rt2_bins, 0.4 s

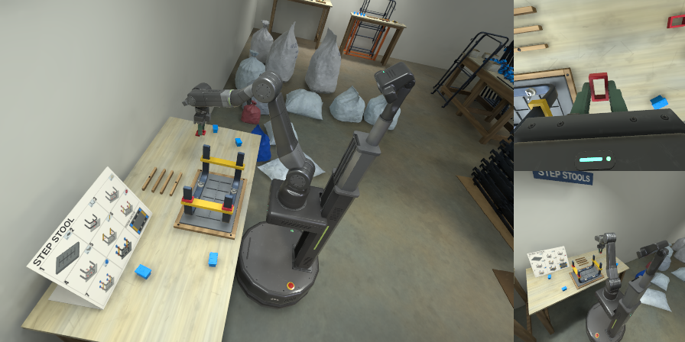R 595 -208 201, 0 0 -100, -4 -100 0, 27. Base. Camera 295 918 1047, -2 -73 -68, -98 -12 16

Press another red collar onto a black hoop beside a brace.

0 102 187 175 127 129 133 255 128 128 128
